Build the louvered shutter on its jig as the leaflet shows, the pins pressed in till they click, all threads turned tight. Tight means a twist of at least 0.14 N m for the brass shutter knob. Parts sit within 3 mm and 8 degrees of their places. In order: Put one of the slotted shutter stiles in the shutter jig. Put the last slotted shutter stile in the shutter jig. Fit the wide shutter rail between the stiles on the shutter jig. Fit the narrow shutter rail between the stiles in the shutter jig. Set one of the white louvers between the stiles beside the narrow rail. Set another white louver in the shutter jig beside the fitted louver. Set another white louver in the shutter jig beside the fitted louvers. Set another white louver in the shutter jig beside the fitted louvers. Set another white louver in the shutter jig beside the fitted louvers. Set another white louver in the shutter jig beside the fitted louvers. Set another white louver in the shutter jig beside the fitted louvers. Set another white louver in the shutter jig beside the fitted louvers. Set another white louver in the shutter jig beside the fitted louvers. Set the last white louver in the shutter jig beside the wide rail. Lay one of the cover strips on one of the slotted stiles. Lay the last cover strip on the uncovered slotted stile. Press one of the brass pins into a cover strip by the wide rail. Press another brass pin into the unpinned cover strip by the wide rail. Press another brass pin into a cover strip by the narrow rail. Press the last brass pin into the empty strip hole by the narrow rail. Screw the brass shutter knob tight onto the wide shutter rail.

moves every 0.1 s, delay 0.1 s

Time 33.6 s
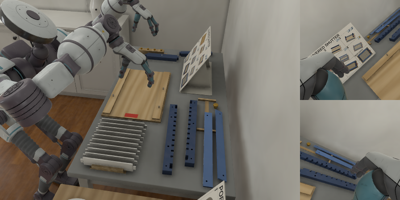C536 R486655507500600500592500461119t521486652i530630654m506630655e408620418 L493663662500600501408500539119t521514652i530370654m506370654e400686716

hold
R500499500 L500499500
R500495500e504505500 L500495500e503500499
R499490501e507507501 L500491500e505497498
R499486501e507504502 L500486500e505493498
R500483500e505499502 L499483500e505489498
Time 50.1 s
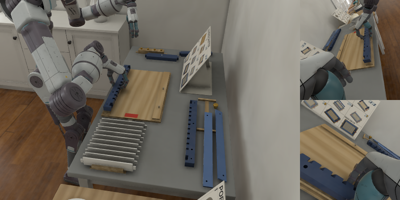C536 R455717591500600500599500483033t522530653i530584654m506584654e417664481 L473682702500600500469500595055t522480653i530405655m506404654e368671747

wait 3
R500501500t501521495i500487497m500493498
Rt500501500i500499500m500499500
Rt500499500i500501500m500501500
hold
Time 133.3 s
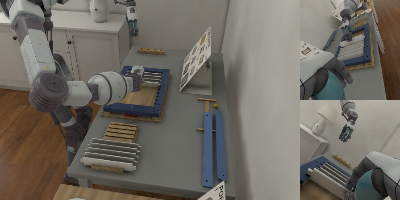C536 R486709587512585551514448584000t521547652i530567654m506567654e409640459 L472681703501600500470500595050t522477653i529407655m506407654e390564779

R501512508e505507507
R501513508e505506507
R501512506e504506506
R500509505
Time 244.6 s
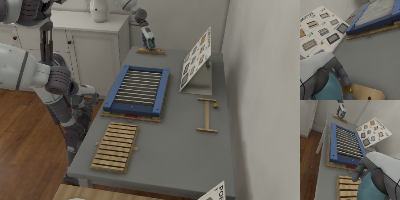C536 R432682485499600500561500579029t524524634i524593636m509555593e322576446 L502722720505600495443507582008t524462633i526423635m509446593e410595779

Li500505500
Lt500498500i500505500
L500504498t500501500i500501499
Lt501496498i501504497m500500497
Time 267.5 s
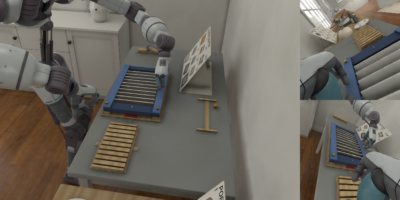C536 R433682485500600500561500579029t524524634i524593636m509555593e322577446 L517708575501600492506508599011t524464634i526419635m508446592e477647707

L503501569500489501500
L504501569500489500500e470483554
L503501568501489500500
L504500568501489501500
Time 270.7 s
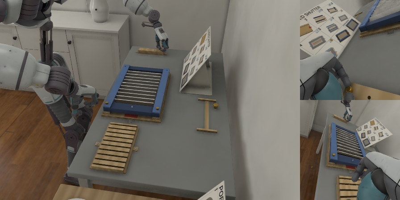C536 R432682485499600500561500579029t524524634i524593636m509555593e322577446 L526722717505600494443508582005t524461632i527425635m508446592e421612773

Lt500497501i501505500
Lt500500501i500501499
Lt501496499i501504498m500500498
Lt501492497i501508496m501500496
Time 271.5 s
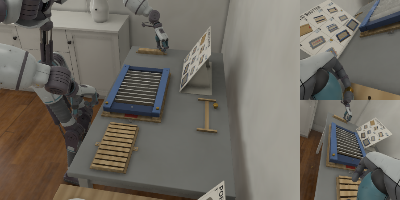C536 R432682485499600500561500579029t524524634i524593636m509555593e322577446 L526722716505600494443508582001t524459632i527430634m509446589e421612773

L500483499i501510495m500500496
L500475498
L501472493t502490496m500500496
L501473485500502500500
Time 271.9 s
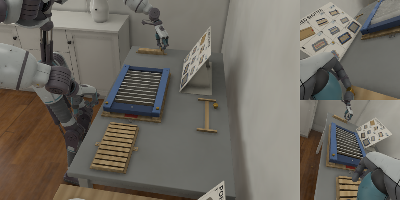C536 R433682485499600500561500579029t524524634i524593636m509555593e322577446 L526716716505600494443508582000t524459633i527430635m509446583e419609774

L502478469500505500500
L504484453500509500500t502492497i502508496m500499498
L506490441500514501500t501495498i501505497e524519488
L506494437500519501500t501496498i501504498m500498498e531525483
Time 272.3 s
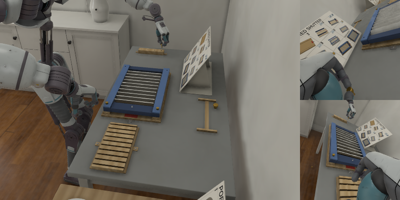C536 R432682485499600500561500579029t524524634i524593636m509555593e322577446 L527706704505600494449508586000t524459633i527430635m509446580e421608774

L506496436500521500500e534529479
L505499435499522500500e536531475
L506499436499522500500e539530471
L506500436500522500500e541529467
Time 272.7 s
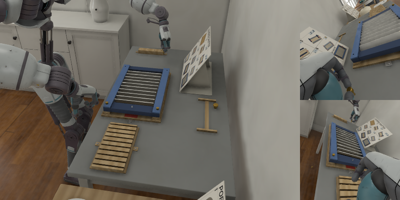C536 R433682485499600500561501579029t524524634i524593636m509555593e322577446 L529705678503600493475508597002t524459633i527430635m509444578e434619765

L504502436501522501500t501495498i501505497e542528463
L505501436500520501500t501493498i501506497e542525460
L506500438500516500500t501492497i501507496e539521460
L504503442500512500500t501491497i501508496e534518462
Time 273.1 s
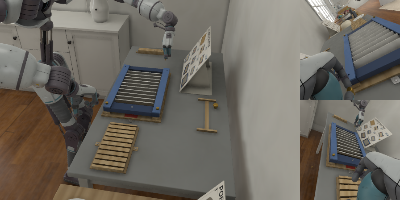C536 R433682485499600500561501579029t524524634i524593636m509555593e322577446 L530705655501600493502507600002t524459633i527430635m509444578e451631750

L502507455500507500500t501490496i501509495
L502509470500503500500t501494497i501506497
L501507486t501495498i501505498
Lt501496498i501504498
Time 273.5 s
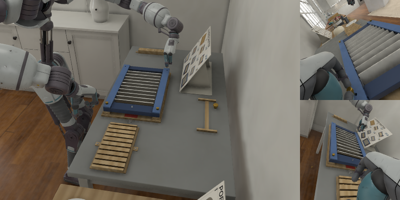C536 R433682485499600500561500579029t524524634i524593636m509555593e322577446 L532707633499600493518507598001t524458633i527430635m509444578e462637737

hold
hold
hold
hold
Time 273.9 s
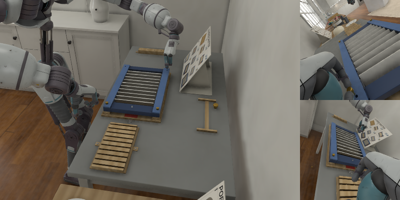C536 R433682485499600500561500579029t524524634i524593636m509555593e322577446 L532708632499600493518507598002t524459633i527429635m509444578e462638737

L500502500
L501505501
L501506501
L500506500
L500506500
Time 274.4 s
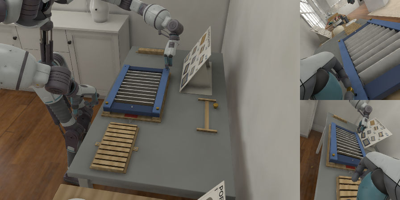C536 R433682485499600500561500579029t524524634i524593636m509555593e322577446 L532709632499600493517507598002t524459633i527429635m509444578e462638736

L500506500
L500506500
L500505500
hold
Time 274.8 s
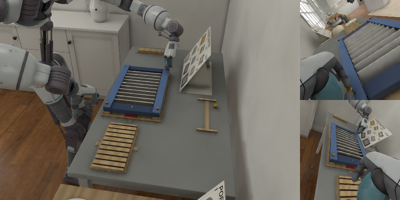C536 R433682485499600500561500579029t524524634i524593636m509555593e322577446 L532712632499600492517508598002t524459632i527430635m509444578e462639736

L500503501t501494498i501506498
Lt501493498i501507497
Lt501492497
Lt502490497i502509496
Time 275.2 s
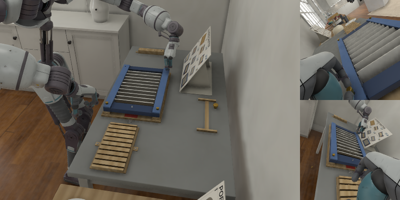C536 R432682485499600500561500579029t524524634i524593636m509555593e322577446 L532712632499600492517508598002t524459632i527430635m509444578e462639736

L500500500t502490496
L500497500
L501497500i501510495
hold
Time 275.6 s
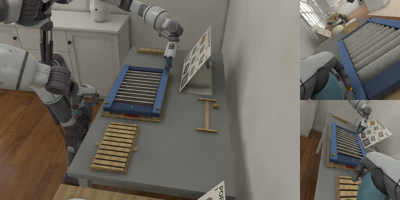C536 R433682485499600500561500579029t524524634i524593636m509555593e322577446 L532712632499600493517507598001t524458632i529430635m509444578e462639736

hold
hold
Lt501494498i500506497
L501500501t501496499i500504499
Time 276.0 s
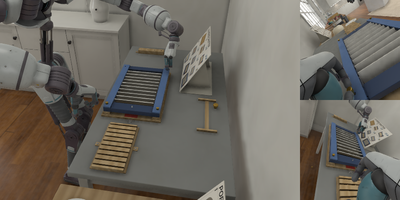C536 R433682485499600500561500579029t524524634i524593636m509555593e322577446 L532711632499600493517507598001t524458632i528430635m509444578e462639736

L501502501
L500503500i501504498
L500504500
L500505500t501495498i501505497
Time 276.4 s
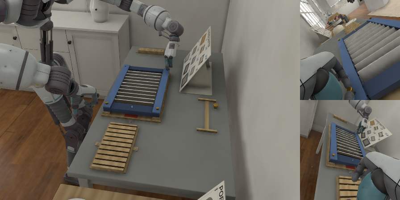C536 R433682485499600500561500579029t524524634i524593636m509555593e322577446 L533712632499600492517508598002t525459633i527429636m509444578e462639735

Lt501494497i501506497
Lt501493497i501507497
Lt501492497
Lt501491497i501508496
Lt501490496i502509495
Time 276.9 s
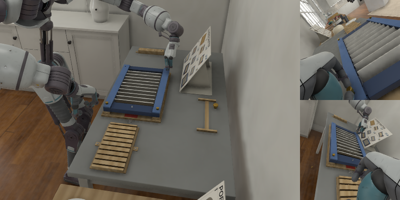C536 R433682485499600500561500579029t524524634i524593636m509555593e322577446 L533712632499600492517508598002t525459632i527430635m509444578e462640735

L500499500
L500497500i502509496
L499496500t501492497i501508497
L498498501t501495498i500505498
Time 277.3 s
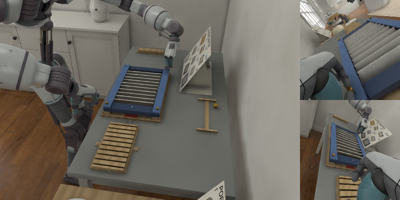C536 R433682485499600500561500579029t524524634i524593636m509555593e322577446 L533712632499600493517507598002t525458632i528430635m509444578e462639735

Lt501496499i500504499
L499500500
Li501504498
hold
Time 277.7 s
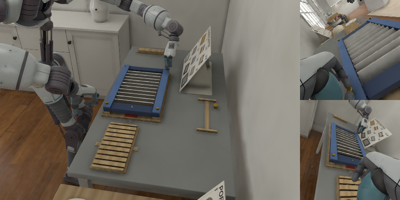C536 R433682485499600500561500579029t524524634i524593636m509555593e322577446 L532711632499600493517507598002t525459633i527429636m509444578e462639736

hold
hold
L500501500
L500502499
L499503499
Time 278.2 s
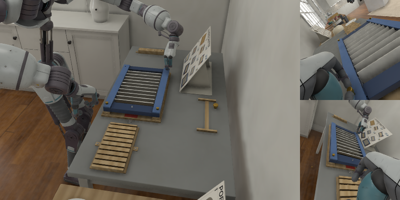C536 R433682485499600500561500579029t524524634i524593636m509555593e322577446 L532711632499600493517507598002t525459633i527429636m509444578e462639736

L499504500
L500505501
Lt501494497i501506497
L500504500t501493497i501507497
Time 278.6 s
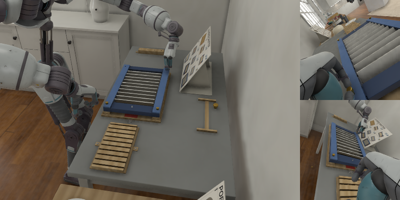C536 R433682485499600500561500579029t524524634i524593636m509555593e322577446 L532712632499600492517508598002t525459632i527430635m509444578e462640736

L500503500t501492497
Lt501491497i501508496
Lt501490496i502509495
L500501500i502509496
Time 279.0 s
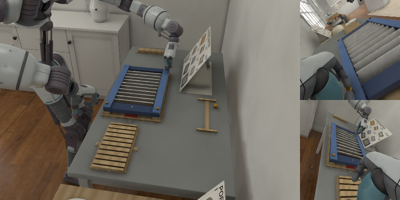C536 R433682485499600500561500579029t524524634i524593636m509555593e322577446 L532712632499600493517508598002t525459632i527430635m509444578e462640736

L500499500
L500499501
Lt501491497i501508497
L500502501t501495498i500505498
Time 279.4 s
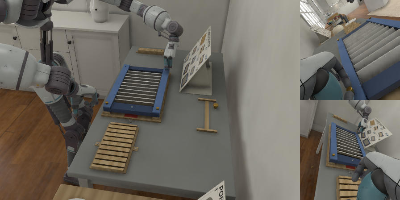C536 R433682485499600500561500579029t524524634i524593636m509555593e322577446 L532712632499600493517507598002t525458632i528430635m509444578e462640736

L500503501t501496499i500504498e501498500
Lt501495498i501505497
L501503501t501494498i501506497
Lt501493497i501507497
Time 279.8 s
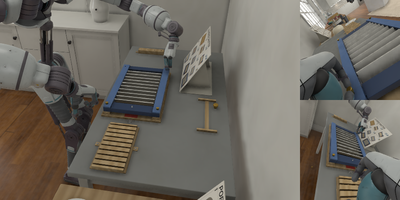C536 R432682485500600500561500579029t524524634i524593636m509555593e322577446 L532712632499600492517508598002t525459632i527429635m509444578e462639736

Lt501492497i501508497
Lt501490496i502510496
L500501500
L500499500t501489496
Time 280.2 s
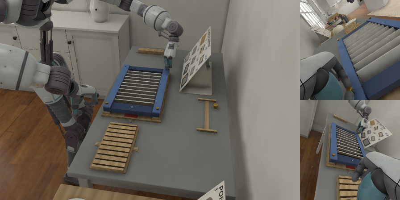C536 R433682485499600500561500579029t524524634i524593636m509555593e322577446 L532712632499600492517508598002t525458632i527430635m509444578e462639736

L500499499
L500500498t501491496i501509496
L500503498t501495498i501506498
L500504499i501505498
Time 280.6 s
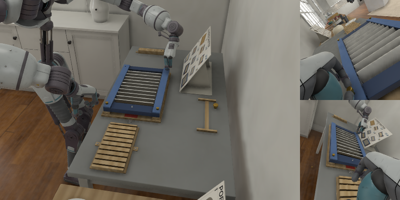C536 R433682485499600500561500579029t524524634i524593636m509555593e322577446 L532712632499600493517507598001t525458632i527430635m509444578e462639736

L499504500t501494498i501506497
Lt501492497i501507496
Lt501491497i501508496
L500503500t501490496i501509496
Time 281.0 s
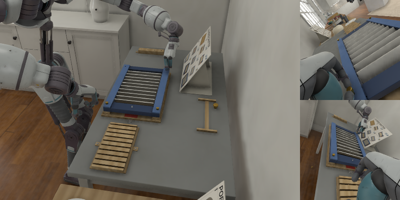C536 R433682485499600500561500579029t524524634i524593636m509555593e322577446 L532712632499600493517507598002t525459632i527430635m509444578e462639736

Lt502489496i502510496
L500501500
L500499500i502510495
L501499500
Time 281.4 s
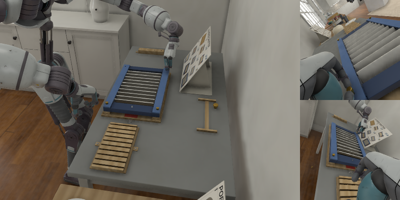C536 R433682485499600500561500579029t524524634i524593636m509555593e322577446 L532712632499600493517507598001t525459632i527430635m509444578e462639736

L501500501t501491496i501508496
L501502501t501494498i501505498
L500504501t501495498i501504498
L500505500t501494498i501505498
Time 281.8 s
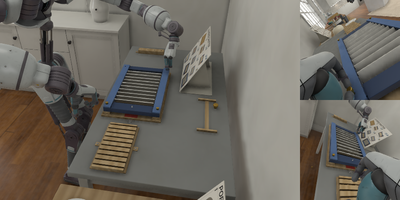C536 R433682485499600500561500579029t524524634i524593636m509555593e322577446 L532712632499600492517508598001t525459633i527430635m509444578e462639736

L500504500t501493497i501507497
Lt501492497i501508496
Lt501491497i501509496
Lt501489496i502510495
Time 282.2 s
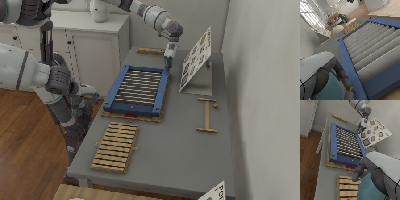C536 R432682485499600500561500579029t524524634i524593636m509555593e322577446 L532712632499600492517508598001t525458632i527430635m509444578e462639735

hold
L500502501
hold
hold
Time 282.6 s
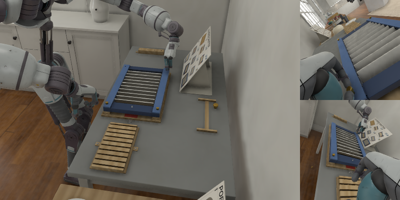C536 R432682485499600500561500579029t524524634i524593636m509555593e322577446 L532712632499600493517508598001t525458632i527430635m509444578e462639736

L500502501
hold
hold
hold
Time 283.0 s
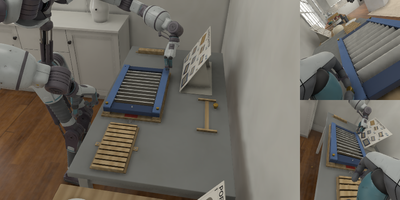C536 R433682485499600500561500579029t524524634i524593636m509555593e322577446 L532712632499600492517508598001t525458632i527430635m509444578e462639736

hold
L500502500
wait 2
L500505500t502484492i503515492m500501501
L500507500t503481491i504518490
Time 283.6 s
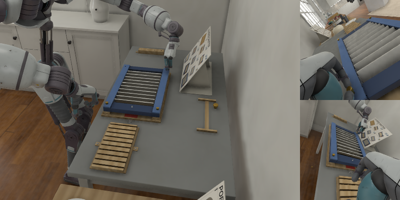C536 R433682485499600500561500579029t524524634i524593636m509555593e322577446 L532712632499600492517508598001t525458632i527430635m509444578e462639736

L499507500t503480490i503519489
hold
Li504518490
hold
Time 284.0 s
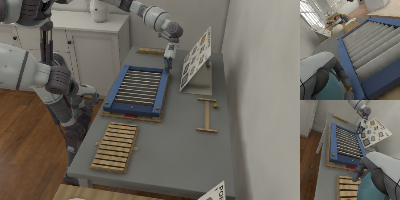C536 R433682485499600500561500579029t524524634i524593636m509555593e322577446 L532714632499600493517507598000t524458632i527430635m509445579e462640735

hold
L500503499t504479489i504519489
L500505499
L500508499
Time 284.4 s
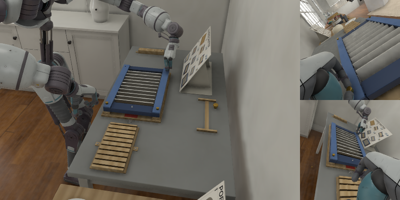C536 R433682485500600500561500579029t524524634i524593636m509555593e322577446 L532714632499600493517507598000t524458632i527430635m509445579e462640735

L500510499
L499512499
L499512500
L499511501t503481492i504519489
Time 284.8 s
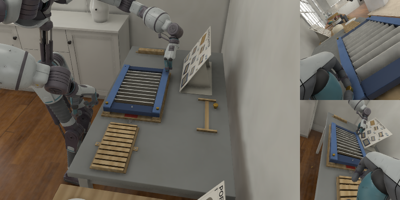C536 R432682485499600500561500579029t524524634i524593636m509555593e322577446 L532715632499600492517508598000t524457630i527430634m509445579e462641735

hold
L499505501
L500501501
L500500501
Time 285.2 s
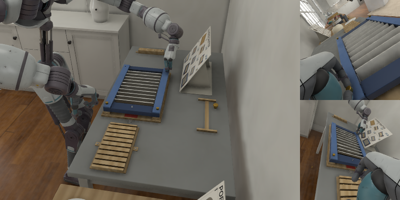C536 R432682485499600500561500579029t524524634i524593636m509555593e322577446 L532715632499600492517508598000t523457630i527430634m509445579e462641735

hold
hold
hold
Lt502485494i503515492
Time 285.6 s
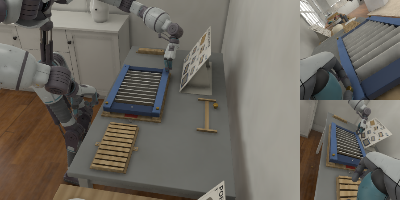C536 R433682485499600500561500579029t524524634i524593636m509555593e322577446 L532715632499600493517507598000t523457631i527430634m509445579e462641735

Lt501495498i501506498
Lt500501500i500501500
Li500500499
Li500500499
Lt500500499i500500499
Lt501503500i500498500
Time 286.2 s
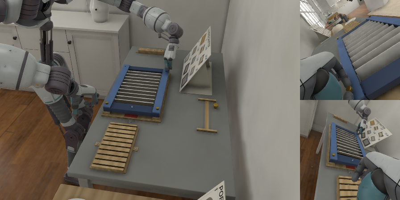C536 R433682485499600500561500579029t524524634i524593636m509555593e322577446 L532715632499600493517507598002t523459632i527428635m509445579e462641735

Lt501508500i499491500m500501504
Lt501509501i499490500m500501508
Lt501505501m500502509
L500498500t500500502i499498501m500500508
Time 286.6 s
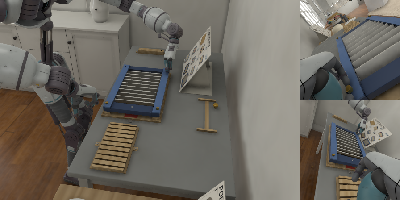C536 R433682485499600500561500579029t524524634i524593636m509555593e322577446 L532715632499600493517507598014t524466632i526419635m509446585e461641735

L499485498502500499500t500498501m500499506e504490504
L499473495503500499500t500498501m500499504e507484504
L497478489505500499500i500501500
L495494484506500500500
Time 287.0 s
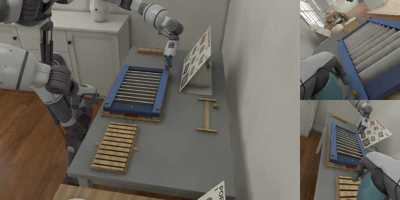C536 R433682485500600500561500579029t524524634i524593636m509555593e322577446 L532708631501600495517504598013t524465633i526419636m509446592e463637736

L495504487
hold
hold
hold
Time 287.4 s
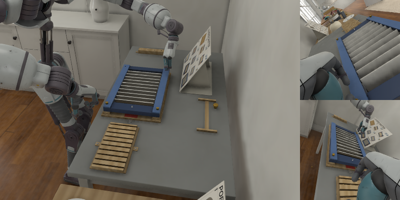C536 R433682485499600500561500579029t524524634i524593636m509555593e322577446 L531708627501600500517500598012t524465634i526419635m509446592e465636734

hold
hold
L499504499i500501499
L499508500500501499500t500497498i501504498m500500499
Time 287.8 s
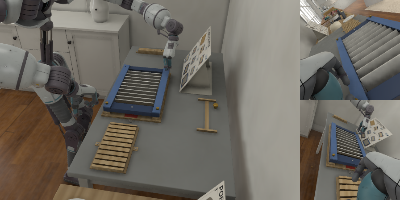C536 R433682485499600500561500579029t524524634i524593636m509555593e322577446 L531708627501600500517500598012t524465634i526419635m509446592e465636734

L499509500t500500499i500501499m500500501
L500508500500500500500t500496499i500504499m500500498
L500509500t500501501i500498501m500500501
L499512500
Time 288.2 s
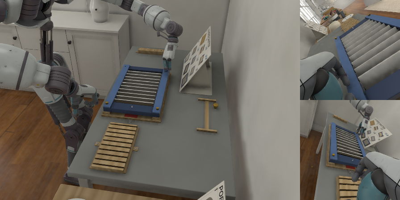C536 R433682485499600500561500579029t524524634i524593636m509555593e322577446 L531711627501600500518500598008t524462632i526422634m509446592e465638733

L499513500
L498516500
L499517501t500504504
L499518501
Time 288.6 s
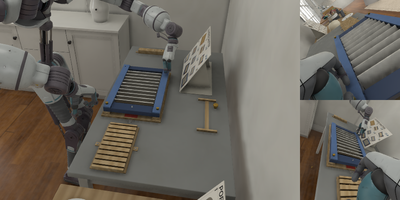C536 R432682485500600500561500579029t524524634i524593636m509555593e322577446 L530713627501600500518499598008t524461629i526420635m509446593e465639732

Lt501505506
L499516501t501506507
L500507500t501506507
L499503500t501507508
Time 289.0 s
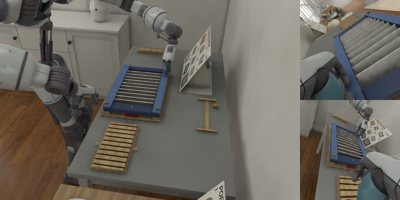C536 R432682485499600500561500579029t524524634i524593636m509555593e322577446 L530714627501600501518499598008t524461629i526420635m509446593e465639732

L500503501t500507508
L500504502t500507507
Lt500507506
hold
